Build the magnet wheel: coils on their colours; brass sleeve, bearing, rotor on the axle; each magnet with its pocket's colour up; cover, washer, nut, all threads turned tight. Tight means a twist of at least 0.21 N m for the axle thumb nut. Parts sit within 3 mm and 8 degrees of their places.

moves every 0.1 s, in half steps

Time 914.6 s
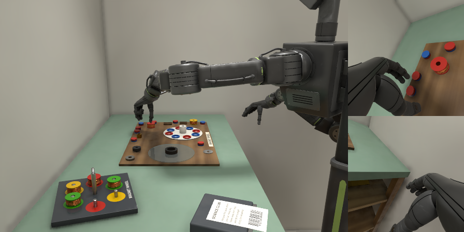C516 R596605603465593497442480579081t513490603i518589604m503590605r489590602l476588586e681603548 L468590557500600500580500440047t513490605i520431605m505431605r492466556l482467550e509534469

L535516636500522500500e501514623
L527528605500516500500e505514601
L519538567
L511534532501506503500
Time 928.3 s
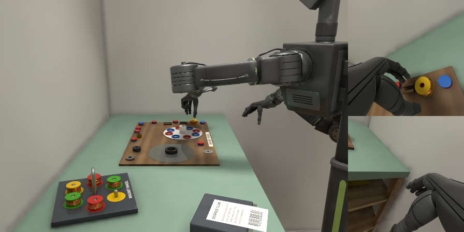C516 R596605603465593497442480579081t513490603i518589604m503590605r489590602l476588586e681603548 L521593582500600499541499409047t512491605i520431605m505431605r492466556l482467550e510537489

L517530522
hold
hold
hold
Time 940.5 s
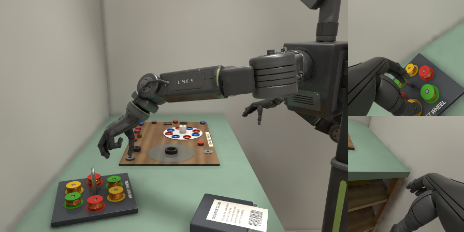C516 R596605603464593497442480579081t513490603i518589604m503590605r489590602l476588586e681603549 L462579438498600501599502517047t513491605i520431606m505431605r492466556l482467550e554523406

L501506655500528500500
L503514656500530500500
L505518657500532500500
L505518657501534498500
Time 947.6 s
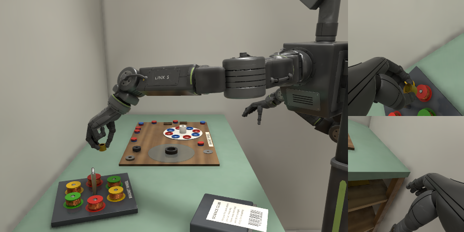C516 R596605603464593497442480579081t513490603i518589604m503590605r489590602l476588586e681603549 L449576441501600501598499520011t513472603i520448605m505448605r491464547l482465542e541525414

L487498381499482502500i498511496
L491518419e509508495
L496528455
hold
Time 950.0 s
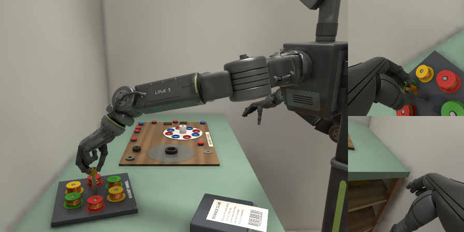C516 R596605603465593497442480579081t513490603i518589604m503590605r489590602l476588586e681603549 L447586425498600497596503528011t513472604i520448605m504448605r491464547l482465542e542526413

hold
hold
L503510499
L503524499
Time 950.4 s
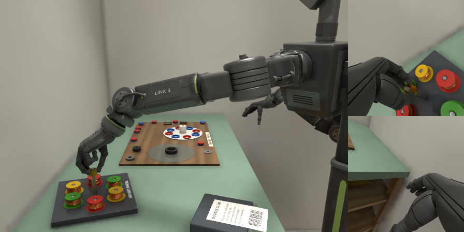C516 R596605603465593497442480579081t513490603i518589604m503590605r489590602l476588586e681603549 L447587425498600497596503528011t513472604i520448605m504448605r491464547l482465542e542526413

L503542499
L502552501
L502556501
L504554501
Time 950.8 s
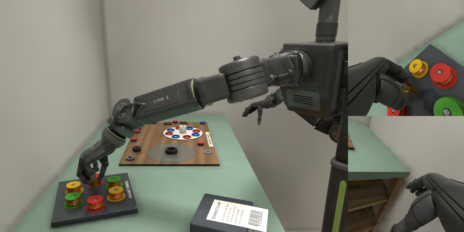C516 R596605603465593497442480579081t513490603i518589604m503590605r489590602l476588586e681603549 L447595425498600497596503528011t513472604i520448605m504448605r491464547l482465542e540526414

L504544501
L503532499
L503518499
hold
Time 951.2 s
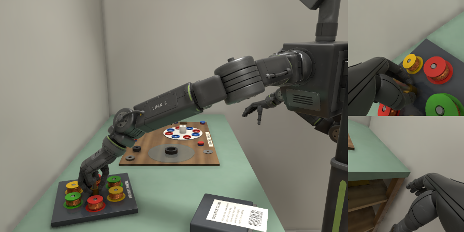C516 R596605603465593497442480579081t513490603i518589604m503590605r489590602l476588586e681603549 L447600425498600497596503528011t513472604i520448605m504448605r491464547l482465542e538527416

hold
hold
hold
Lt500492498i499505499m501505498
Lt500499500i500501500m500501500
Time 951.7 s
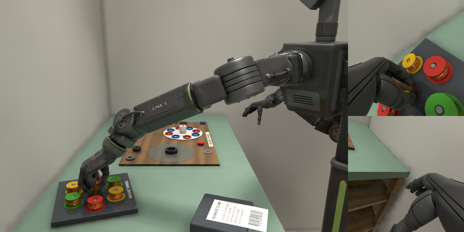C516 R596605603465593497442480579081t513490603i518589604m503590605r489590602l476588586e681603549 L447601425498600497596503528012t513473604i520448605m504448605r491464547l482465542e538527416

Lt500501500i500499500m500499500
Lt500501500i500498500m500498500
Lt500502500i500498500m500497500
Lt500502500i500497500m500497500
Lt500509500i500491500m500491500r500500502l500501503
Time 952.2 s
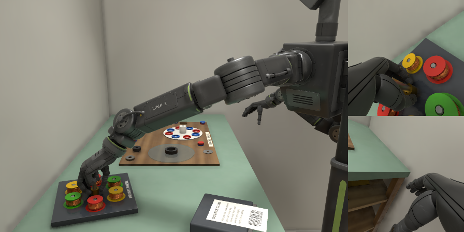C516 R596605603465593497442480579081t513490603i518589604m503590605r489590602l476588586e681603549 L447601425498600497596503528019t513476604i521445605m504444605r491464547l482465543e538527416

Lt500511500i499489500m501490500r500501503
Lr500502506l501502505
Lr500501503l500500503
Lt500503500i500499500l500500503
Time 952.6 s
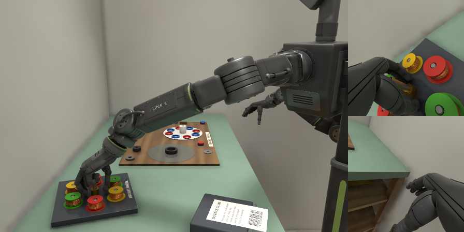C516 R596605603465593497442480579081t513490603i518589604m503590605r489590602l476588586e681603549 L447601425498600497596503528039t513486604i520434605m505435605r491466552l481466548e538527416

Lr500500502l500500501
L502488501l500500501
L502472501l501500501
L504442501r500500502
L505410504500502500500e524494482
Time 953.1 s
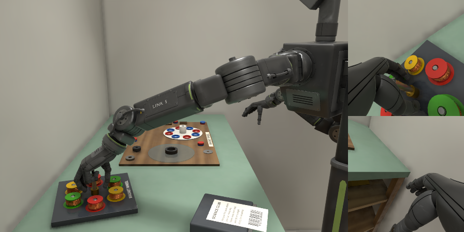C516 R596605603465593497442480579081t513490603i518589604m503590605r489590602l476588586e681603549 L447598425498600497596503528040t513487604i520435605m505435605r491466554l482466549e539526415

L508384518500504500500l500500501e527496481
L513374537503510499500e524494484
L521390568503516499500l500501501
L528426599501520498500
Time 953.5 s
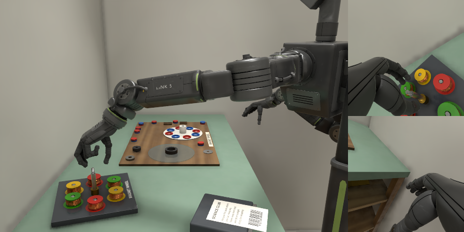C516 R596605603464593497442480579081t513490603i518589604m503590605r489590602l476588586e681603549 L448580429498600498597502524040t513487604i520435605m505435605r491466555l482467550e543525412

L533468623501524498500
L535506636501524498500
L535532641503526499500
L537544641503526497500
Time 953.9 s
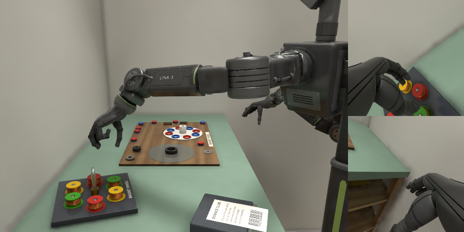C516 R596605603465593497442480579081t513490603i518589604m503590605r489590602l476588586e681603549 L453578449498600498599502512040t513487604i520435605m505435605r491466555l482467550e541525413

L538552639503526497500
L538556638503526497500
L536560632503524499500
L533564625503520499500
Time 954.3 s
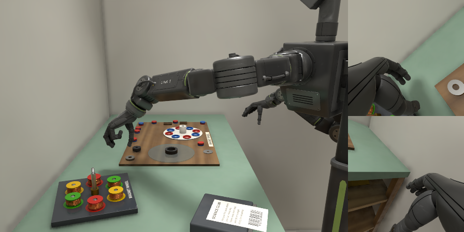C516 R596605603465593497442480579081t513490603i518589604m503590605r489590602l476588586e681603549 L458586470499600499600501498040t513487604i520435605m505435605r491466555l482467550e535526418

L529564602503516499500
L520558570
L515546538
L509528516
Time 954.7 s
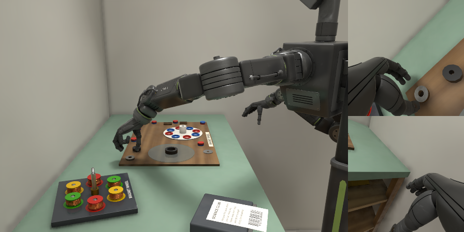C516 R596605603465593497442480579081t513490603i518589604m503590605r489590602l476588586e681603548 L461596483500600500600500492040t513487604i520435605m505435605r491466555l482467550e529527424

hold
hold
hold
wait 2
L503502499
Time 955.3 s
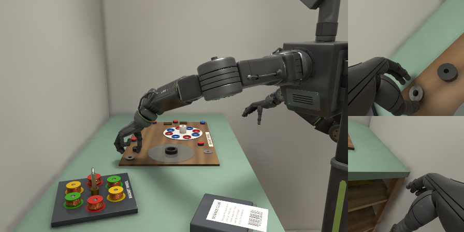C516 R596605603465593497442480579081t513490603i518589604m503590605r489590602l476588586e681603548 L461598484500600500600500491040t513487604i520435605m505435605r491466555l482467550e528528425

L503506499
L503512499
L503514499
L502514501
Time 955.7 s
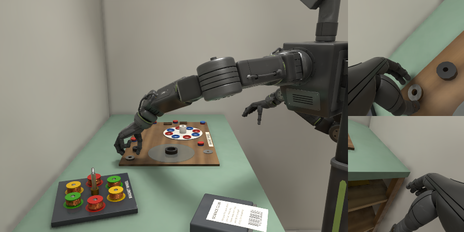C516 R596605603465593497442480579081t513490603i518589604m503590605r489590602l476588586e681603548 L461599484500600500600500491040t513487604i520435605m505435605r491466555l482467550e528528425

L502514501
L502514501
L503514499
L503514499
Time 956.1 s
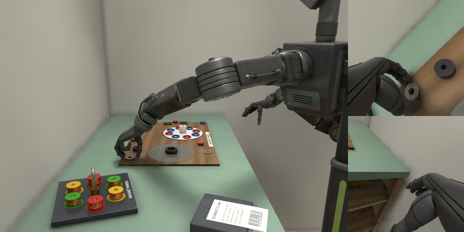C516 R596605603465593497442480579081t513490603i518589604m503590605r489590602l476588586e681603548 L461602484500600500600500491040t513487604i520435605m505435605r491466555l482467550e527528426

L503514499
L503512499
L503510499
L503498499
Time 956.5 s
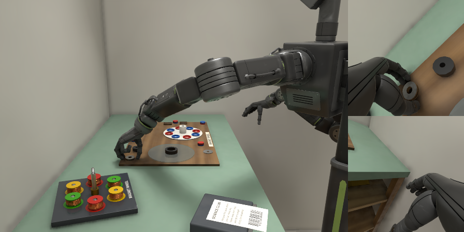C516 R596605603464593497442480579081t513490603i518589604m503590605r489590602l476588586e681603548 L461603484500600501600500492039t513487604i520435605m505435605r491466555l482467550e527528426

hold
Lt500500501
hold
Lm500499501
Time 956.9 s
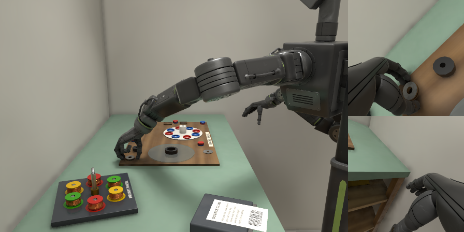C516 R596605603465593497442480579081t513490603i518589604m503590605r489590602l476588586e681603548 L461603484500600500600500492039t513487605i520435605m505435605r491466555l482467550e527528426

hold
Lt500497500i500503500m500503500
Lt500494500i500505500m500505500
Li500505500
Li500505500m500505500
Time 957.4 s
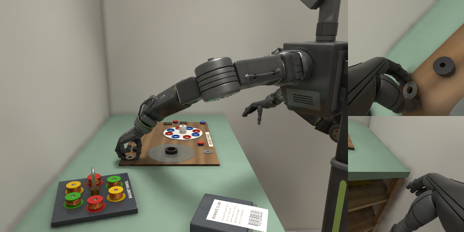C516 R596605603464593497442480579081t513490603i518589604m503590605r489590602l476588586e681603549 L461603484500600500600500492032t513484605i520439605m505439605r491466555l482467550e527528426

Lt500494499i500505500m500505500
Lt500494499m500505500
Lt500491498i500503499m500503499
Lt502478493i499510497m500509496r500500498l501500498
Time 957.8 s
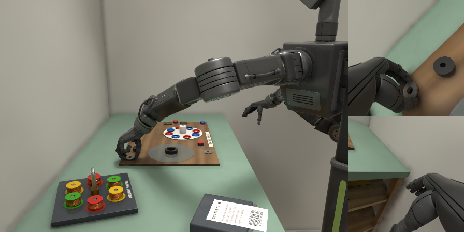C516 R596605603465593497442480579081t513490603i518589604m503590605r489590602l476588586e681603548 L461603484500600500600500492025t513481604i520442605m505442605r491466555l482467550e527528426

Lt503467486i498516494m499515493
Lt503473491i498514496m500512495r500500498
L504494501t502477492i498513496m500510496r500500498l501500498
L503480499r500500498
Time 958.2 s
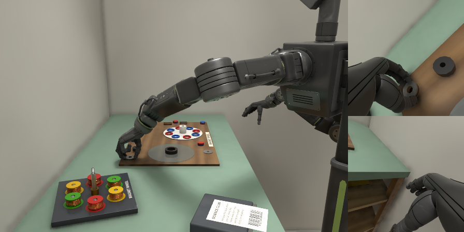C516 R596605603465593497442480579081t513490603i518589604m503590605r489590602l476588586e681603549 L461603484500600500600500492022t513478604i520443605m505443604r491466552l483467548e527528426

L500462494t502484496i498509498m500507498r500500498l501500498
L495444468500496500500t502489497i498507498m500505498r500500498l500500498
L487432439500490500500r500500498
L481432407500484500500t501488497m500505498r500500498l500500498
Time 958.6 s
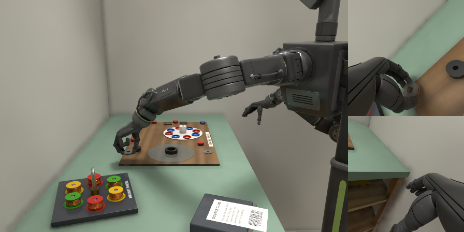C516 R596605603465593497442480579081t513490603i518589604m503590605r489590602l476588586e681603548 L460596479500600500600500494024t513479604i519442605m505443604r492466550l482467545e530527423

L474438385500480500500t501485496i499509498m500506498r500499498
L471444371500476500500t501478493i499512497m500509497l500499498
L469446365500474500500t502473490i499514496m499511496r500499498
L469446365499472502500t503470488i498516495m499513495e538494470
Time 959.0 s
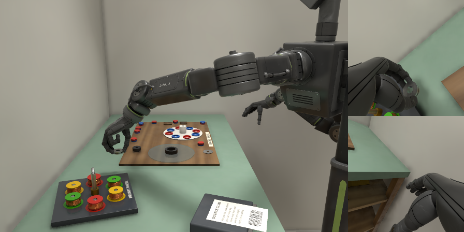C516 R596605603465593497442480579081t513490603i518589604m503590605r489590602l476588586e681603549 L455587459500600501600500506022t513478604i520443605m505444604r492465548l482466543e537524417

L470446364499472502500t504468487i498517494m499514494r500499499l500499499
L470448364499472502500t503470488
L470450364500474500500t503473489i498516495m500512495
L472460369498478499500t502477491i498512496m501510496r500499499l500499500
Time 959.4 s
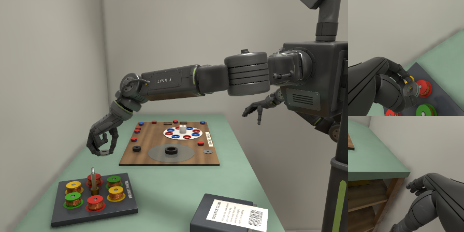C516 R596605603464593497442480579081t513490603i518589604m503590605r489590602l476588586e681603549 L450579439500600501598500521022t513478604i521443605m504444604r492465547l482465543e541523413

L474472380498482499500t502480493i498511497m501508497
L480496413497488501500t502482495i498510498m501507498
L489516446499492502500t502484495i498510497m500506498
L497520475t502485496
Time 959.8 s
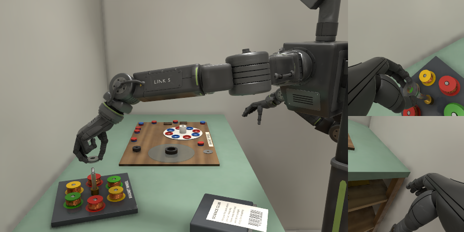C516 R596605603464593497442480579081t513490603i518589604m503590605r489590602l476588586e681603549 L447579425500600500596500527023t513478604i520442605m505443605r492464547l481465543e542523413

Lt501489497i498508497m500504498
Lt501491498i498507498m500503499
Lt502487497i499508498m500504498
L502500501t502482495i499511498m500507498
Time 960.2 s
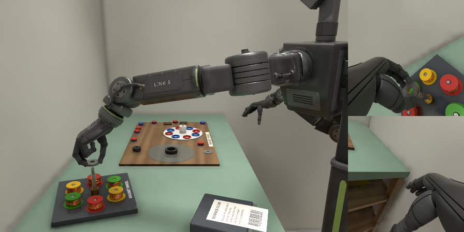C516 R596605603465593497442480579081t513490603i518589604m503590605r489590602l476588586e681603549 L447580424500600500596500528023t513479604i520442605m505443604r492464547l481465543e542523413

Lt503477493i498513497m500509497
Lt502477492i498513496
L503502499t502477493i498515496m500510497
L503506499503500499500t502480494i498513496m500509497
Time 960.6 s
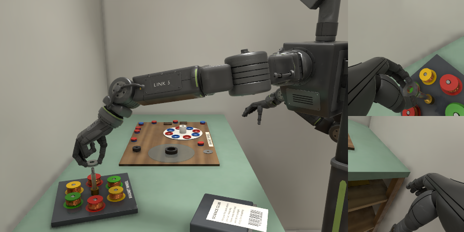C516 R596605603465593497442480579081t513490603i518589604m503590605r489590602l476588586e681603549 L447581424500600500596500528022t513479604i520443605m505444605r492464547l481465543e542523413

L503510499t502482495m500508498
L501510498t502483495i498510497m500506498
L500512500t501486497i499508498m500505499
L502512501t501488497m500504498
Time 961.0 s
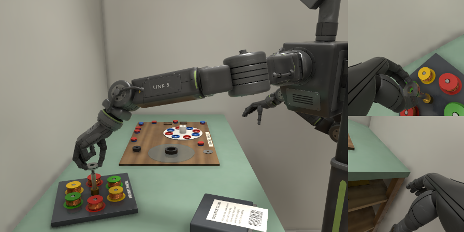C516 R596605603465593497442480579081t513490603i518589604m503590605r489590602l476588586e681603549 L446583424500600501596499528023t513479605i520443605m505444605r492464547l481465543e541523413

L504514500m500504499
L504514500t501489497
L503514499
L502512501t501488497
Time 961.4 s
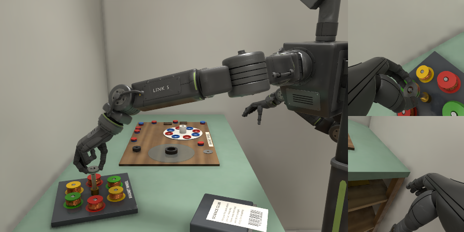C516 R596605603464593497442480579081t513490603i518589604m503590605r489590602l476588586e681603549 L446585424500600501596499528023t513480604i520443605m505444605r492464547l481465543e541523414

L502514501t501486497i499509498m500505498
L503514499t501484496i499510497
L503510499
Lt501485496
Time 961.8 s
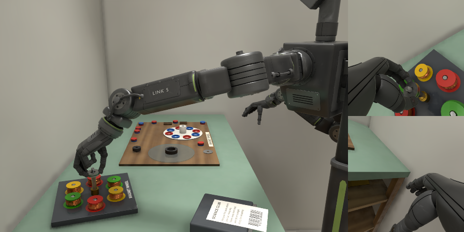C516 R596605603465593497442480579081t513490603i518589604m503590605r489590602l476588586e681603549 L446588424500600501596499528023t512479604i520443605m505444605r492464547l481465543e540524414

hold
hold
L504512501
L502528501
L502544501
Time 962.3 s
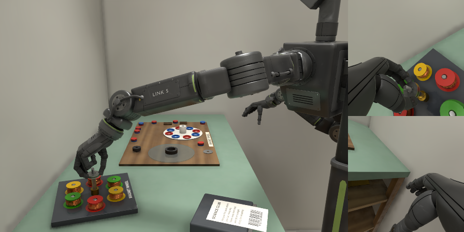C516 R596605603464593497442480579081t513490603i518589604m503590605r489590602l476588586e681603549 L447589424500600501596499528023t512479604i521443605m505444605r492464547l481465543e540524414

L502550501
L502546501
L503534499
L502520501
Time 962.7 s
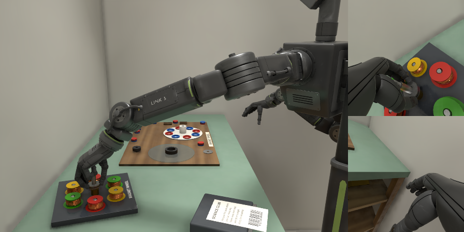C516 R596605603465593497442480579081t513490603i518589604m503590605r489590602l476588586e681603549 L446597424500600501596499528023t512479604i521443605m505444605r492464547l481465543e538525416

hold
hold
Lt503484496m500505498
Lt503485496
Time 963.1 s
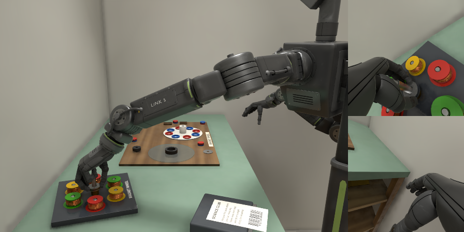C516 R596605603464593497442480579081t513490603i518589604m503590605r489590602l476588586e681603549 L446598424500600501596499528023t512479604i521443605m505444605r492464547l481465543e537525416

Lt503482495i498511497m500506498
Lt503480494i498512497m500507498
Lt502483495i498510497m500506498
Lt501494499i499503499m500502499
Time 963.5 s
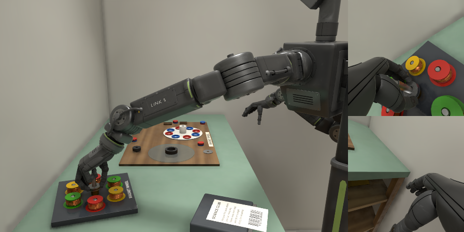C516 R596605603464593497442480579081t513490603i518589604m503590605r489590602l476588586e681603549 L446598424500600501596499528023t513479604i520443605m505444605r492464547l481465543e537525416

Lt500501500i500499500m500499500
Lt500502500m500498500
Lt500502500i500498500m500498500
Lt500502500i500498500m500497500
Lt500505500i500494500m500494500r500501501l500500501
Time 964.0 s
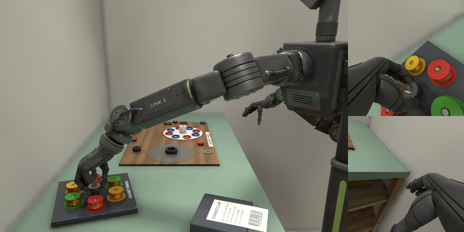C516 R596605603465593497442480579081t513490603i518589604m503590605r489590602l476588586e681603549 L446598424500600501596499528028t513482604i520441605m505442605r492464547l481465543e537525416

Lt500505500i500494500m500493500l500500502
Lr500500504l500501503
Lr500501503l501502505
L504494500r500501506l500501503
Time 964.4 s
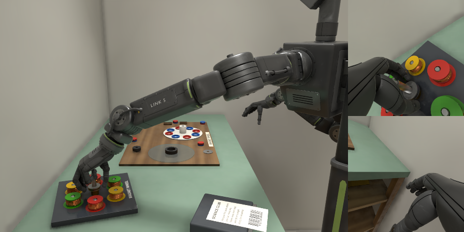C516 R596605603465593497442480579081t513490603i518589604m503590605r489590602l476588586e681603549 L446598424500600501596499528039t513487604i520435605m505435605r492465550l482466546e537525416

L504480500
L504458501r500501504l500500501e515500489
L503422503500502500500l501501503e524498484
L505394509500506500500
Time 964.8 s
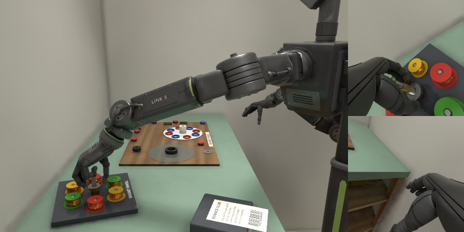C516 R596605603465593497442480579081t513490603i518589604m503590605r489590602l476588586e681603549 L446593424500600501596499527039t513487604i520435605m505435605r492466555l482467548e539525415

L514374525500512500500
L522370547500522500500
L537390577499530502500
L547418604499536502500
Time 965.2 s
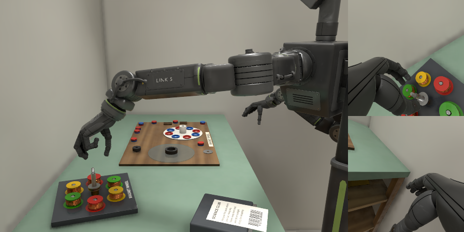C516 R596605603465593497442480579081t513490603i518589604m503590605r489590602l476588586e681603548 L449575430500600501598500519040t513487604i520435605m505435605r492467555l482467550e544523412

L556456625500540500500
L561484636500544500500
L563506641501548498500e500502500
L562516643500550500500e495508502
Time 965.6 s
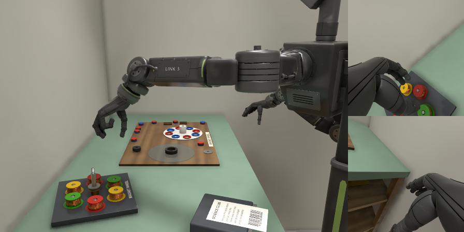C516 R596605603465593497442480579081t513490603i518589604m503590605r489590602l476588586e681603548 L457570449500600500600500497040t513487604i520435605m505435605r492467555l482467550e546521411

L563520641501552498500
L561522640503554499500
L561522636503554499500
L560524633503554499500
